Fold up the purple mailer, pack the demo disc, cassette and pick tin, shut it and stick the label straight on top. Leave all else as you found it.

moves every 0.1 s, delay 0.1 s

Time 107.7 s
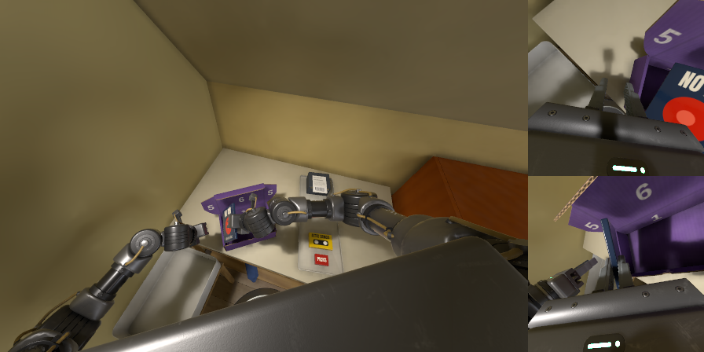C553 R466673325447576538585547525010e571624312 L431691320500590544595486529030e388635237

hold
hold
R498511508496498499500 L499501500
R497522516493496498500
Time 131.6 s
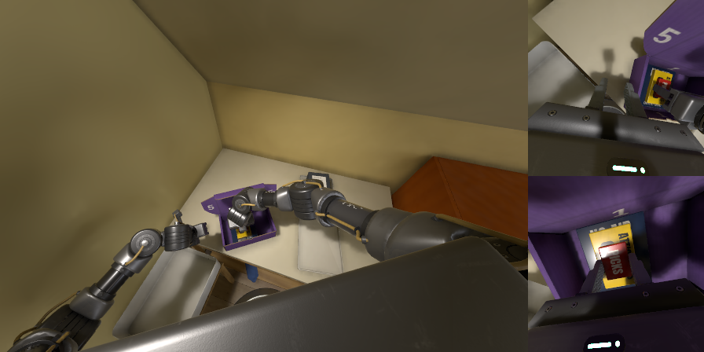C553 R472714336494597521596500528044e531616316 L431691320500590544595486529030e388635238

hold
hold
R500501500 L500500499
hold
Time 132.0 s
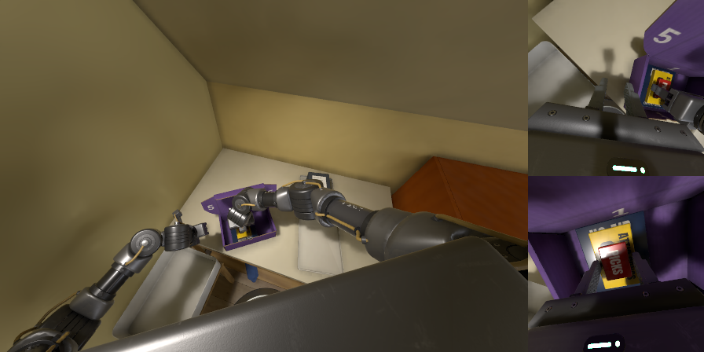C553 R472714336494598521596500528056e531616315 L431691320500590544595486529030e388635238

hold
hold
R500482500506500505500 L501493506500510500505
R500466499512500511500 L501486511501521500500
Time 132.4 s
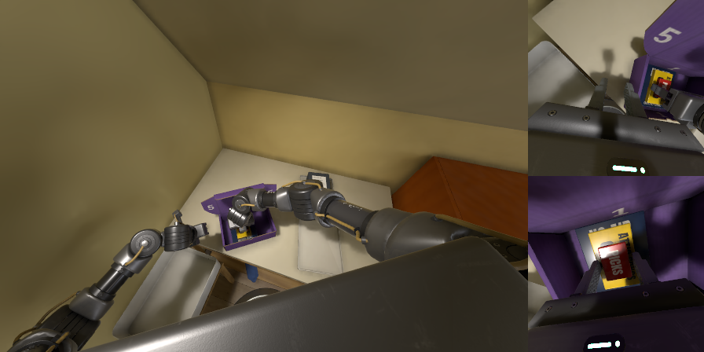C553 R472713336492597523596501528056e533616316 L431691320502590544596486526030e388634238

R503457494516501515500e553496520 L501479516502530501500
R507460488514500516500e549494516 L503478517502535501500
R515466488508494513500e549487517 L502476518502538501500
R524474495501486508479e551478520 L501476518502539500500
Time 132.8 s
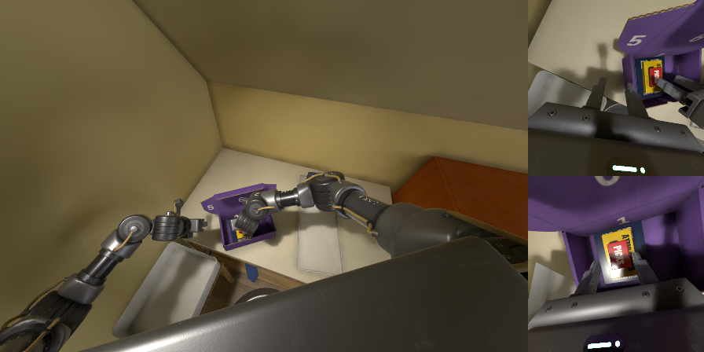C553 R475696333472588539593515533056e552613323 L431681328522589541596487476035e381627247

R534481507495477503500e552467524 L500477517502538500500
R541484518491470499500e550459525 L500478517502538500500
R545484524490466497500e545455522 L501477517502538501500e490467538
R547482525489464496500e537455518 L502475517502538501500e489457543
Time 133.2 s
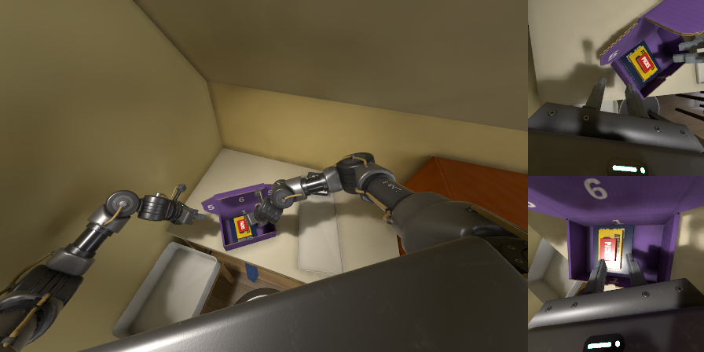C553 R488690337463591519577519560035e571599332 L432673333538588529576489436035e376616260

R548482525489464496500e527457515 L500475516503538501500e490449546
R547481525489465497500e517460513 L499477516502536500500e496447546
R543480526492465498500 L496485520502529500500e506456543
R537476528496464501500 L496492525501520500500e514465538
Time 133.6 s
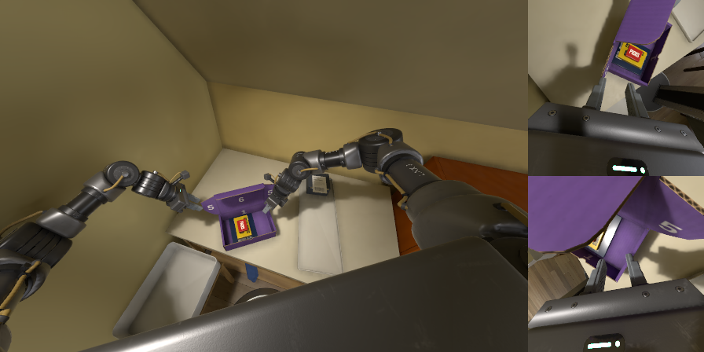C553 R506683347464593490543526587035e579584337 L431665340547587512538492408035e375597277

R526472530503465505500 L497498518501511500500
R516468530508467510500 L499498509
R509464529512469513500 L500499500
R504465529513471514500
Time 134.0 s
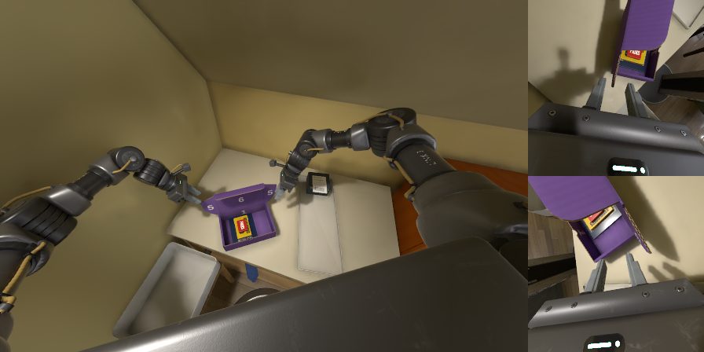C553 R514671358461590480498520598035e582572339 L430664345548587507529492405035e378592283

R499474530511477511500
R495486531507484508500
R494496521503492504500
R497499510501497501500
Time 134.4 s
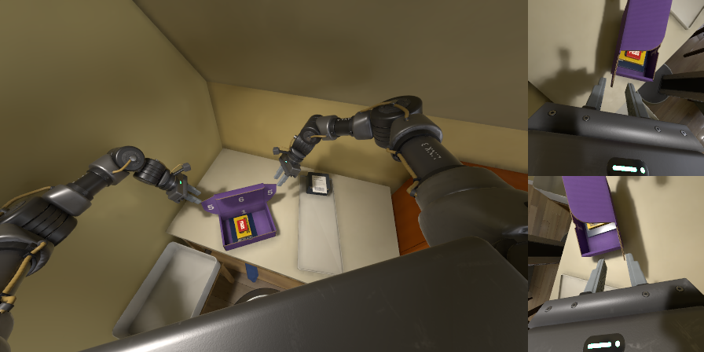C553 R513664370455587480472508596035e578568341 L430664345548587508529492405035e378592283

R499500501
hold
hold
hold
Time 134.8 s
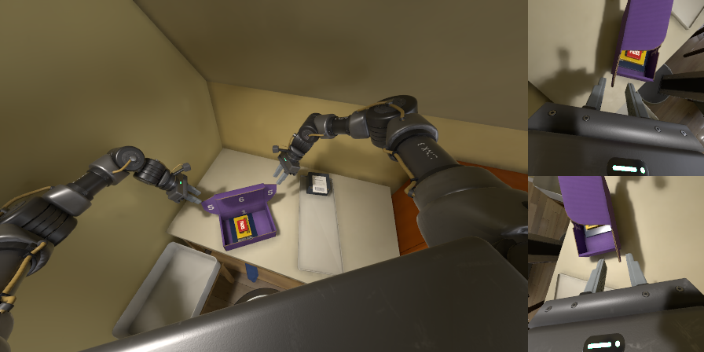C553 R513664370456587480472508596035e577568342 L430664345548587508529492405035e378592284

hold
R499502500 L499502499
L499502499
hold
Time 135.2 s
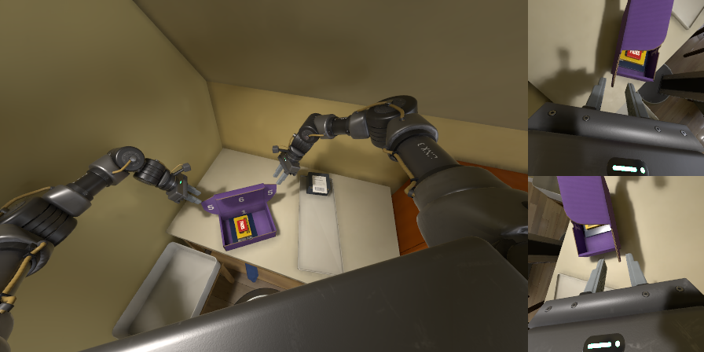C553 R513665370456587480472508596035e578568341 L430664345548587508529492405035e378592283

hold
hold
R496510498498501508500 L507509501502500493500
R490520495496501515500 L512520503504499485500
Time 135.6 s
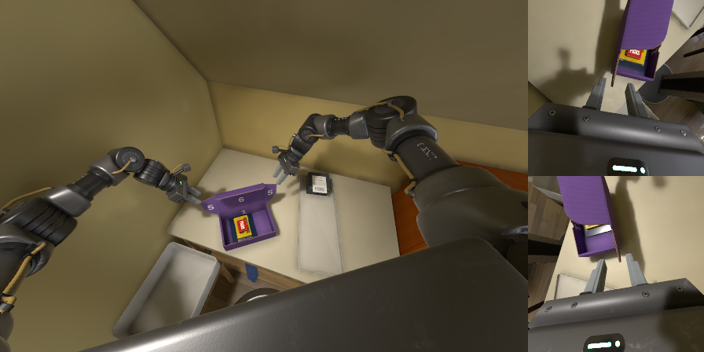C553 R512665370453586480472507596035e578570341 L431665345550586509529493405035e378593283

R488529493494501519500 L515529502505498481500
R487526494494502519496 L514526503505498481496
R491518495496504513500 L510518500504496487500
R497507496498507506500 L504507499502494494496
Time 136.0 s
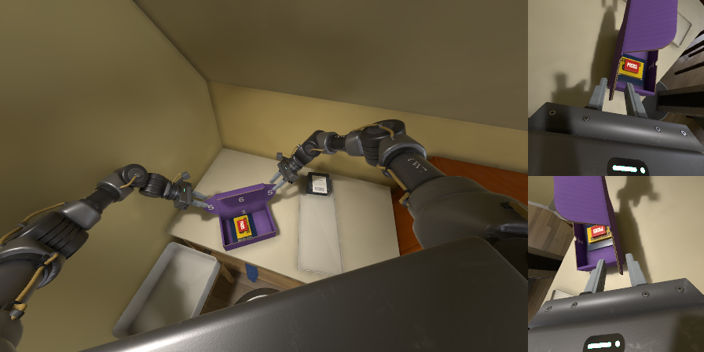C553 R508675367434571475473509596031e579585337 L436675346568571515530491405031e380603278

R500500497500508502496 L501500497501492499500
R501499495501509501500 L501498496501491500496
R501500493502513502496e530504489 L503500493503486500500
R502500491503519502500 L504500491504481500496
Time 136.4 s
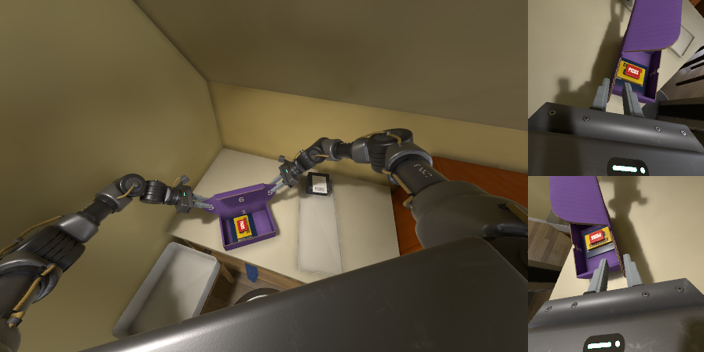C553 R508675366430570484485507599024e587587334 L437675345566570525542493409024e377608270

R501500488504524503496 L505500489505476499500
R501499486505526504500 L506499489506474499496
R500500486505527504496 L506500488506473499500
R499500488505527504500 L507500489506473499496
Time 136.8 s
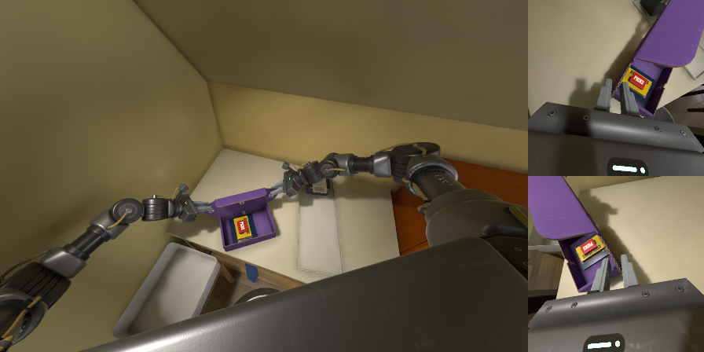C553 R508676361427567512518501598016e603593325 L439675341554568550569498428017e373618252

R498501489504527504496 L508501491506473499500
R497502488504527505500e511524479 L508501493507473499496
R496502489504527505496 L510502493507473499500
R496502488504527504500 L510502493506472499497e534532470
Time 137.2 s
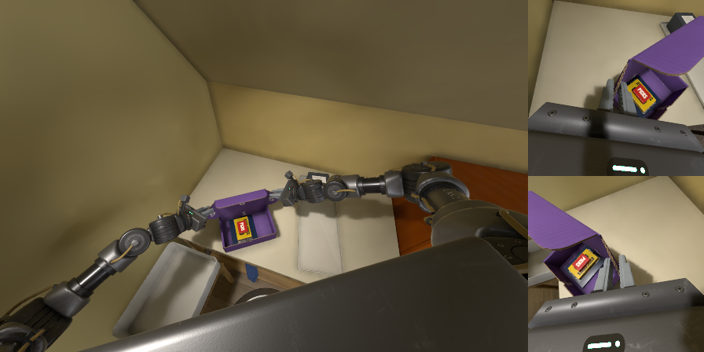C553 R507675356435561545555498583010e608601317 L442675337530561573592502460007e379629236

R496501490504527503497 L512501495505472499500
R495502490504528503500 L510502496504472499497
R495502493503528503497 L510502496504472499500
R494502493503528503500e464544479 L509503497504472499500
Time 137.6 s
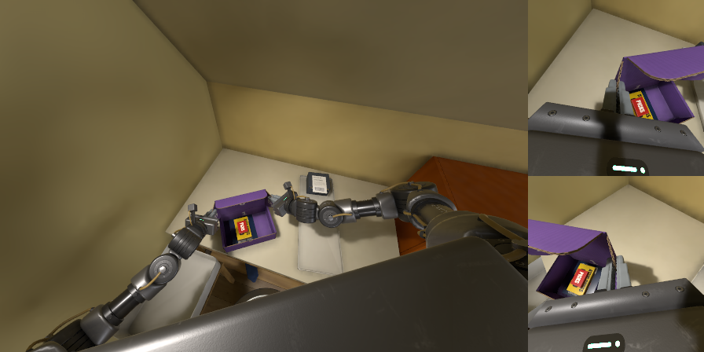C553 R505676353450557566579498562003e603616308 L446675335506557582600502492003e397641228

R495502495502528502500e454542481 L509502498503472499500
R494502495501527503500e446540481 L509503499503473498500
R496504493504523505500e448535477 L510504497505477499505
R500506489509517506505e458533468 L511507493509483501500
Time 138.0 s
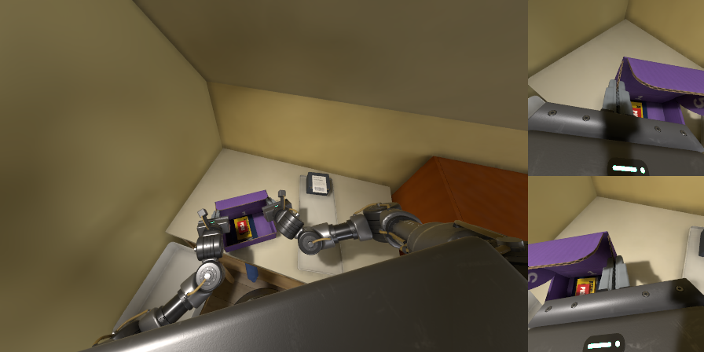C553 R503676350474553581595500531003e584631301 L449676334477553582596499527003e425648230

R506511484516509506500e479531456 L513511486516491504500
R512514481521503507500e496528448 L514515481521498506500
R516518480525500507500e501524445 L516519479525503508500
R517519481525499506500e495520446 L516520481524503509500
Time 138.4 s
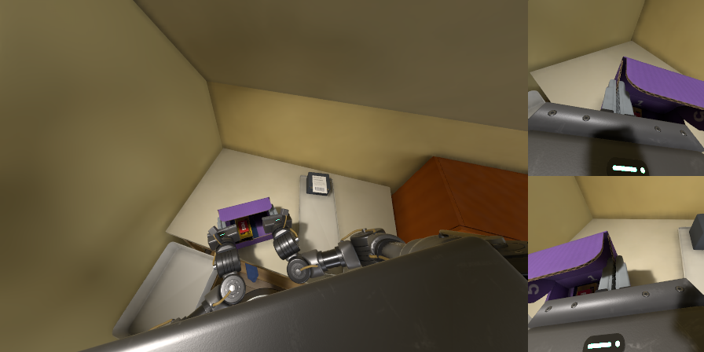C553 R507681344476528593597503525003e580641283 L454681328468528591594497534003e433650224

R517523480518498504500e495516451 L516524481517503507500
R517527481510498502505e498511457 L517528481509503504500e530499489
R517532483503499500500e499509462 L517533483502503502500e530499491
R516531486501499499500e497507468 L516532486499502502505
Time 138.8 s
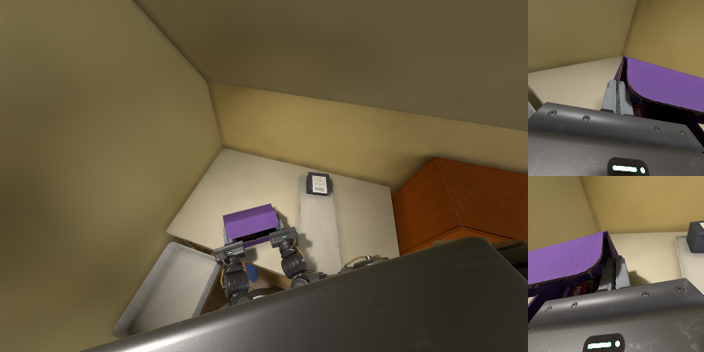C553 R513691336472510596596501528003e579647266 L460691320470510595595498530003e444649220

R511522492e498503480 L511523492
hold
hold
hold
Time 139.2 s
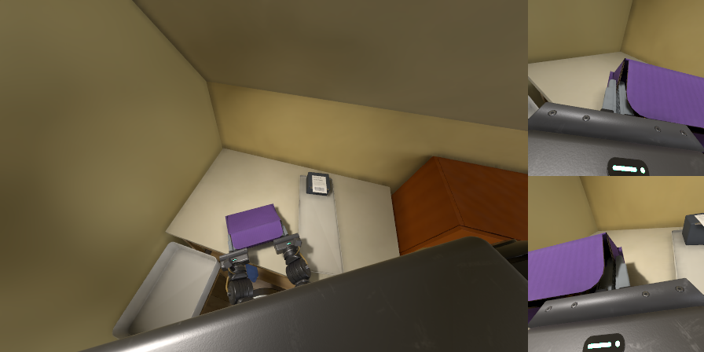C553 R516696334472509595596500528003e578647260 L462696318471510595596499529003e449649220

hold
hold
R499502501499500500514 L500503501499500500490
hold
hold
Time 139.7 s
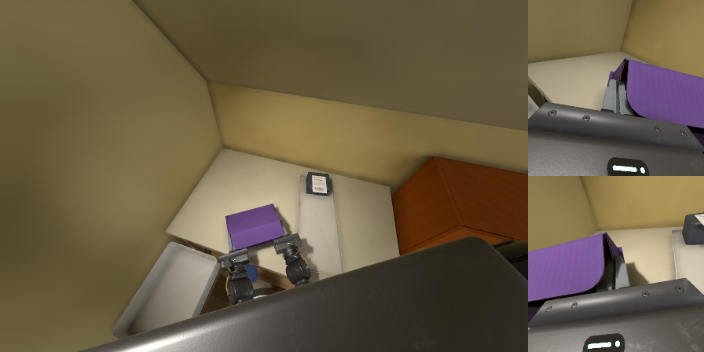C553 R516697334472509595596500529006e578648260 L462696318471510595596500529002e449649220

hold
R501499492
R506497477e512500477
R515495468496499501500e528496468
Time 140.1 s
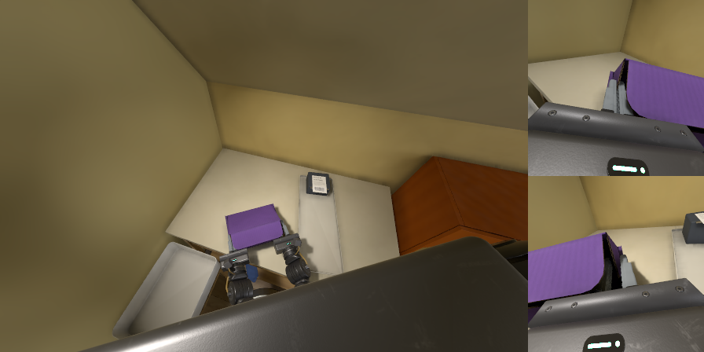C553 R517696330472510595596500528017e579648257 L462696317471510595596500529002e449649220

R527492471489499504500e548488475
R537491485481498507500e567477497
R543491503473496510500
R538488518468493509500
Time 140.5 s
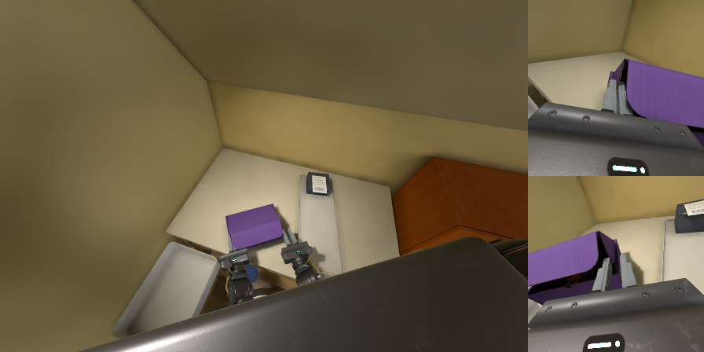C553 R527694323469525592595511529017e602640254 L462696318471510595596500529002e449649221

R523483526466488506500
R506480526469485502500
R497478525472483500500 L500501502
R492479523474483498500
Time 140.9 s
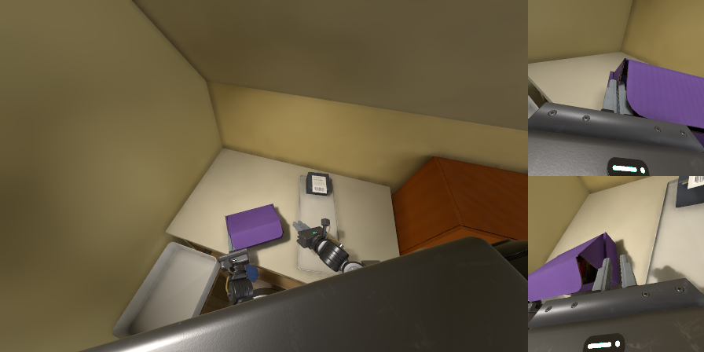C553 R534687332454557568589531534017e625619276 L462696317471510595596500529002e449649220

R486482523475483497500
R480484524475482496540
R471487524475482495540
R460489524475482494540e449485571
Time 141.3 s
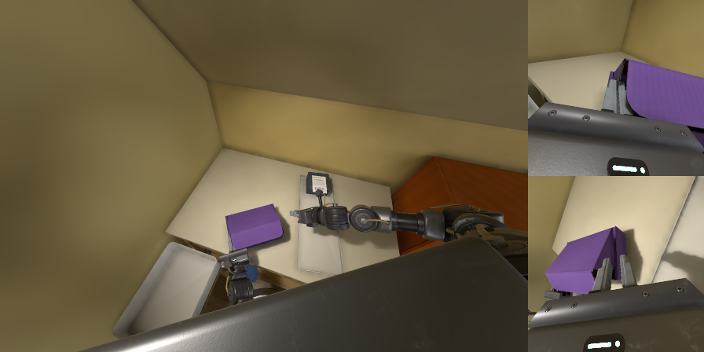C553 R528680340444575535581540542017e622606300 L462696318471510595596500529002e449649220

R450494522478482493540e433492568
R444501520483481493540e423495561
R442509515489481494540
R443518511494481496540 L500502501
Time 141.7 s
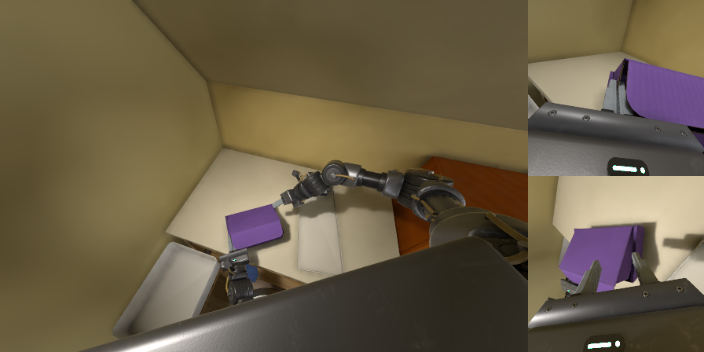C553 R510679348446584501573546550063e596604322 L462696317471510595596500529002e449649220

R445523507498482497540
R447525506500483498500
R452525503500486499500
R463527499500491499500
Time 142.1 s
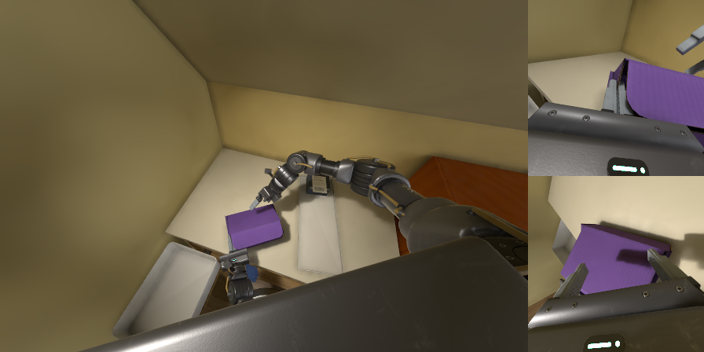C553 R488688350451586486561546565110e566606329 L462696317471510595596500529002e449649220

R475526497
R484524495 L500502502499500500514
R491521497
R496518499501500500500
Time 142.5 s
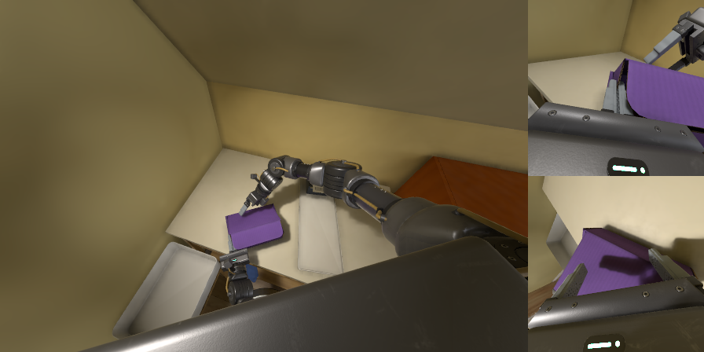C553 R479697349452586483558545568110e553609327 L462696317471510595596500529010e449649220

R500513500 L503499492
L507497477
R502501499 L513494461
R501498499 L516492451500501500484e503497457
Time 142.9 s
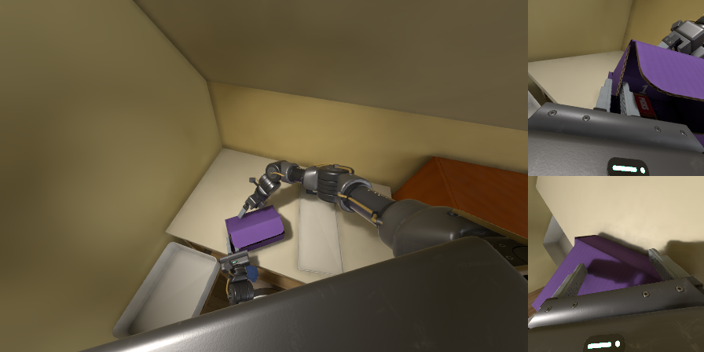C553 R479702349452586483557545568110e552610325 L464696312471511595596500529016e449649214

L521487454496503499500e494496455
L528480465490507498500
L535473481483512497500
L540468492478516497500
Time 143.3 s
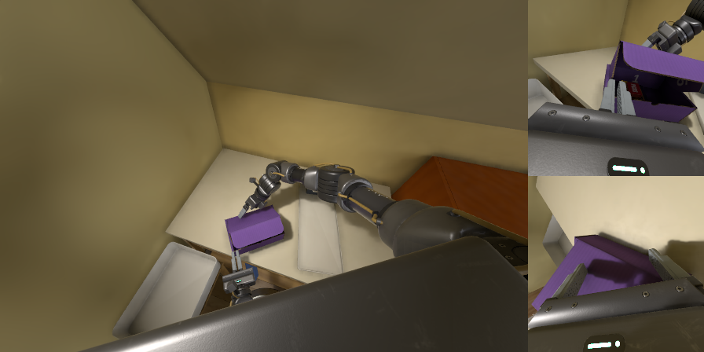C553 R479701349452586483557545568110e552610326 L473690297477520595597500523000e443648199

L542472505479516497500
L542482518484513497500
L538495529490508498500e519503528
L530505533e522502532
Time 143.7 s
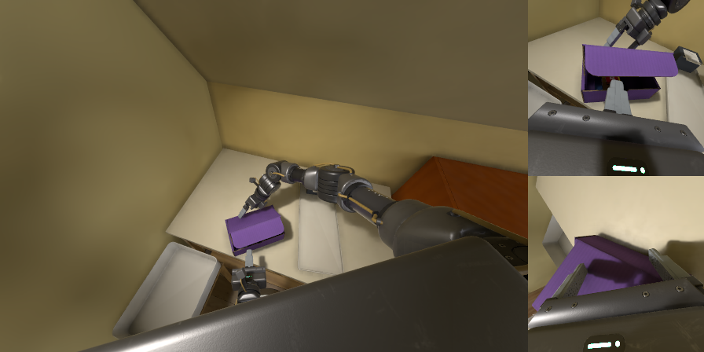C553 R479701349452586483558545568110e552610326 L489681300496544590600500505000e444648203

L518507526
L507505513
R499501499 L501502503
hold
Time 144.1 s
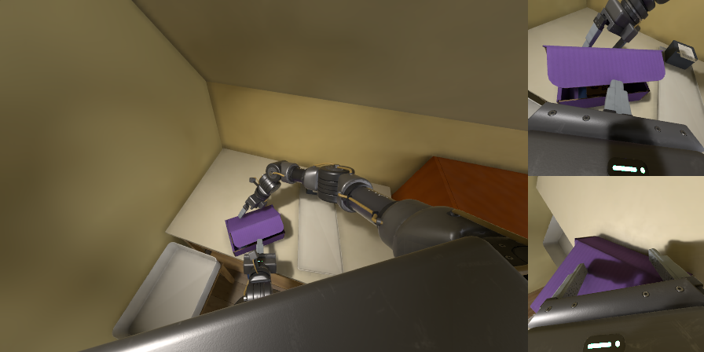C553 R479701349452586483558545568110e552610325 L495683307497546589600500503000e448648208

hold
R502500499 L500499501
hold
R501503500
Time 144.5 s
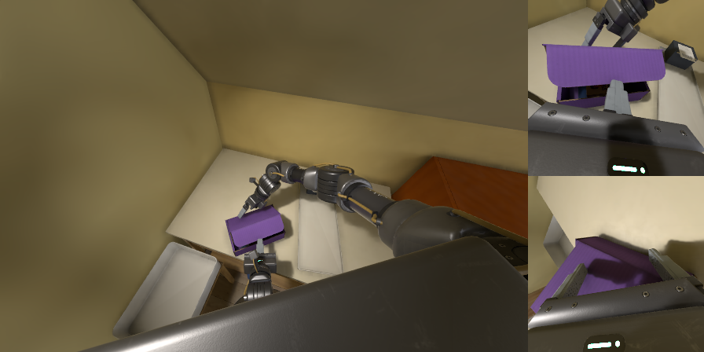C553 R479701349452586483558545568110e552610326 L495684308497546589600500503000e448648209

R500508499 L499500501
R500510499 L501504501500497500500
L505510502500493500500
R501504497 L506516503500493500500
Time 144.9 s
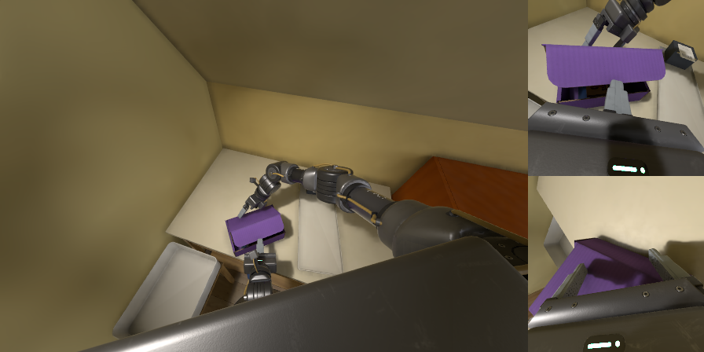C553 R479703349452586483558546568110e550611325 L495684308495546589600500505000e452648209

R501499496500498500500 L504520505500496500500
R501497495500497500500 L499521508
R500497494500497499500 L496519512e497502516
R500497494501497499500 L494516516e494502519
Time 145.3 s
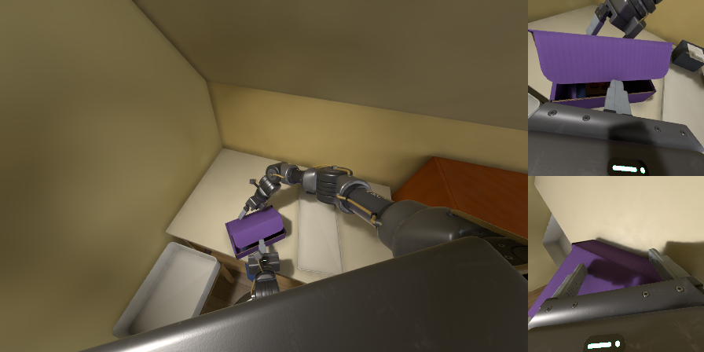C553 R479703348452586482556546569110e551611325 L496692310491546588599500511000e455647213

R501497493500497500500 L493514518e493502521
R502497493500496500500 L495510514e495501517
R502497493 L498506508
R501501496501497499500 L500504502
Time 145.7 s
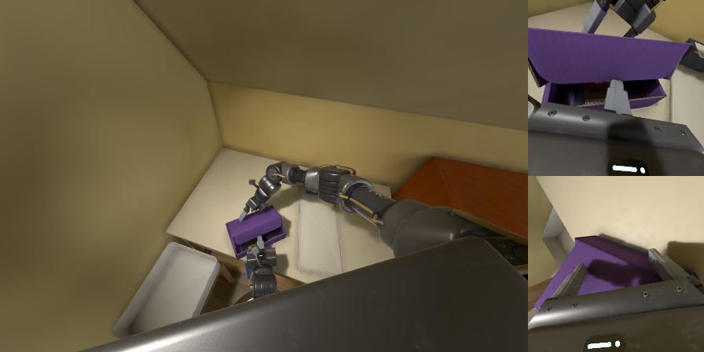C553 R479701345453586480553546571110e553610325 L494696315491546588599500511000e453648219

R500508497 L501506498e499500503
R500512498 L502508496e499500504
R501512498 L501508496e499501505
R501510499 L501507496e499500504
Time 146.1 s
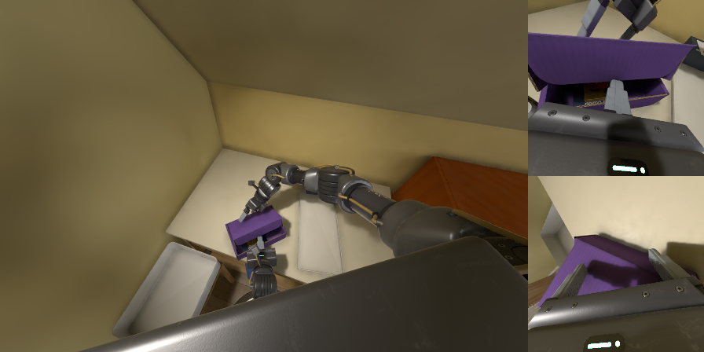C553 R479703345453586480553546572110e552611325 L495699315491546588599499510000e453648220

R501510499 L501507496e499500504
R501511498 L500505497e500500504
R501511497
R501511498
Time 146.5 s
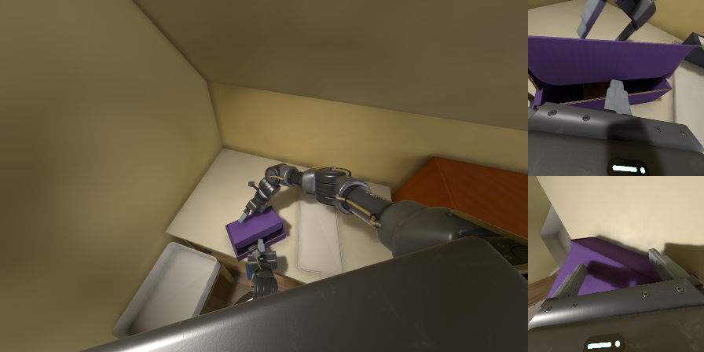C553 R479705345452585479552547571110e549611325 L495701313491546588599500510000e453648222

R502511498
hold
hold
L500494493
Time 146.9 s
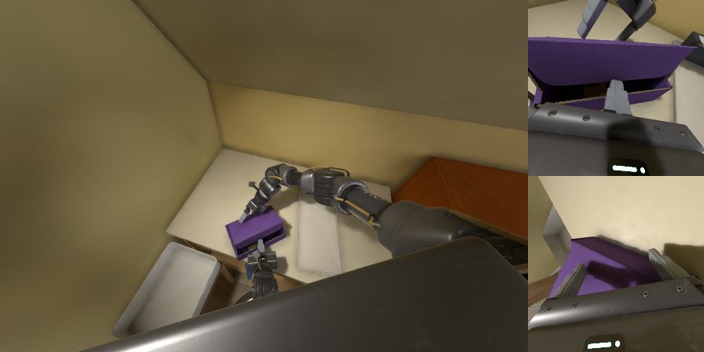C553 R479705345451585478552548571110e549611324 L495702313491546588599500510000e453648222

R502510498 L501490485
R501512496503498497500 L502487478
R501514494503496497500 L501488479
R501515492502495498500 L501491486
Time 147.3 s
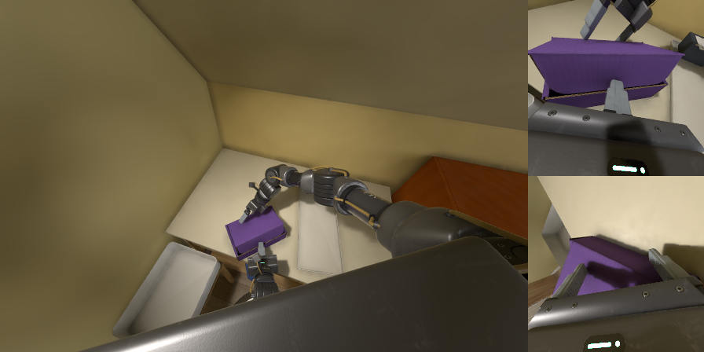C553 R479706344452585478551548572110e547612324 L495698307491546588599499510000e451648216

R501513492502495498500
R501512493502495498500
R501512492502495498500 L500500500
R502511495
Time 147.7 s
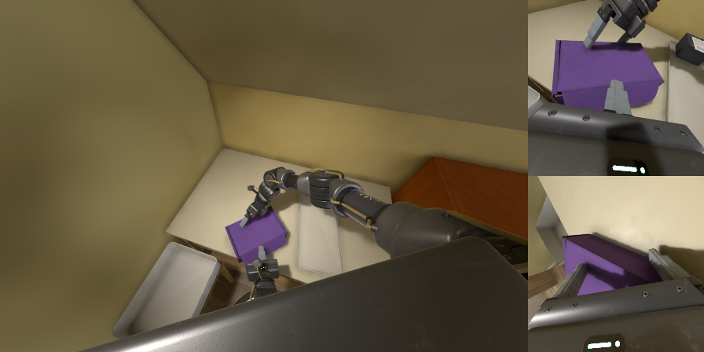C553 R479709341454585474546548575110e544613323 L496696305491546588599500510000e451648215

R502511497
hold
hold
R502507500503504497500 L496491492500503500500
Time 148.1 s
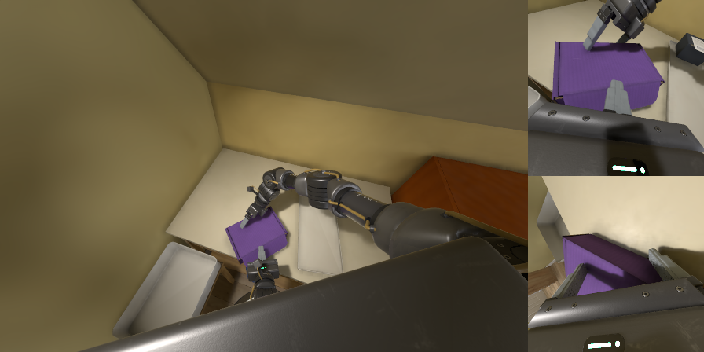C553 R479710341453584474545548575110e544613322 L496696305491546588599500510000e451648215

R503504503503509497500 L492482483500506500500
R502503507503514497500 L491474479500507500500
R501504511503516497500 L493472484500507500500e472502489
R501505513502518498500 L499470494e486501493
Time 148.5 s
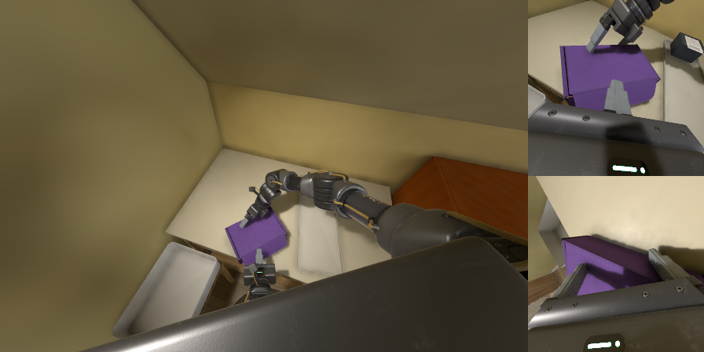C553 R479709342452585480555547569110e551615322 L493689299497546589600500503000e441649209

R502504512502518499500e520508495 L503471503501502500500e502499492
R503499511502515499500 L505480506e509498492
R503492508502510499500 L504490503
R501484507501506499500 L501497501500500500500
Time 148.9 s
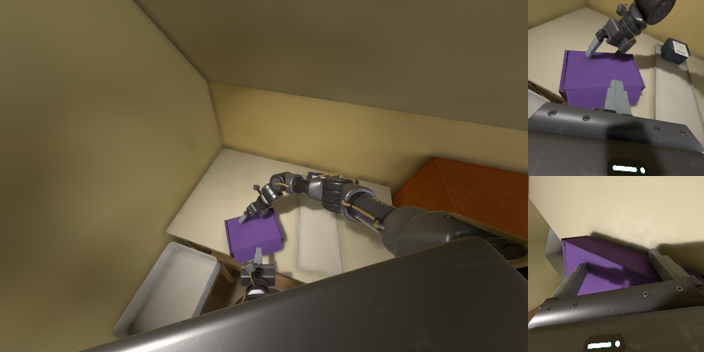C553 R480709345449586490568546557110e558617321 L494680298500546589600500500000e442649207

R499478506
R497474504501500499500
R498472502501497500500
R496473498500490500500
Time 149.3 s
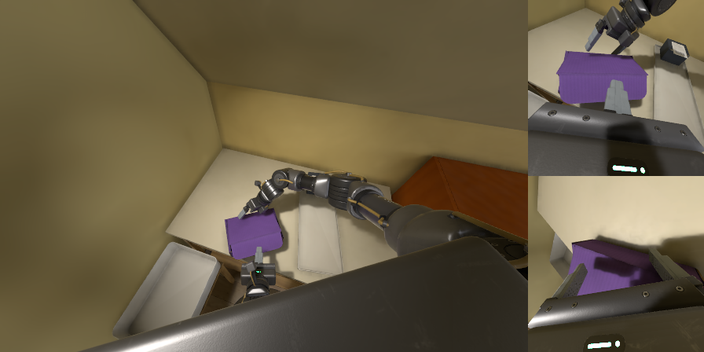C553 R480700347450586493570545556110e563614323 L495679298500546589600499500000e442649206

R495476496500484500500
R495485496499487500500
R497494498
hold
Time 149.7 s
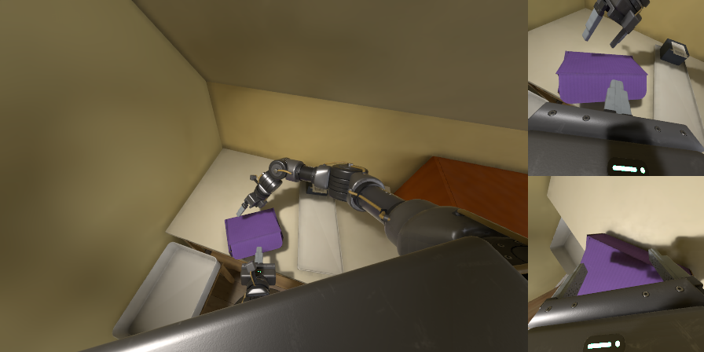C553 R478692346452586485560545566110e560609327 L495679298500546589600499500000e442649206

R500501499500499500500 L500501500
hold
hold
R500499501 L500499500
